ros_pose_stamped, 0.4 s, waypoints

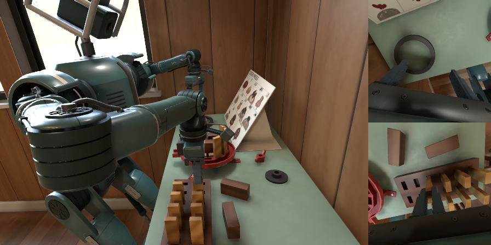R 371 -131 118, 1 -1 -100, 14 -99 1, 11. L 258 450 169, 1 -1 -100, -35 -94 1, 91. Base. Camera 487 -607 480, -26 89 -38, 97 24 -10
right_pose: {position: {x: 0.3708, y: -0.1309, z: 0.1178}, orientation: {x: 0.997, y: 0.071, z: 0.004, w: 0.004}}
right_gripper: {position: 0.0110}
left_pose: {position: {x: 0.2577, y: 0.4501, z: 0.1686}, orientation: {x: 0.984, y: -0.177, z: 0.006, w: 0.004}}
left_gripper: {position: 0.0913}
base: {forward: 0.0000, left: 0.0000, turn_left: 0.000}

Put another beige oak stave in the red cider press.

right_pose: {position: {x: 0.3706, y: -0.0839, z: 0.1589}, orientation: {x: 0.997, y: 0.076, z: 0.001, w: 0.001}}
right_gripper: {position: 0.0000}
left_pose: {position: {x: 0.2577, y: 0.4501, z: 0.1688}, orientation: {x: 0.984, y: -0.177, z: 0.006, w: 0.004}}
base: {forward: -0.0002, left: 0.0001, turn_left: 0.000}
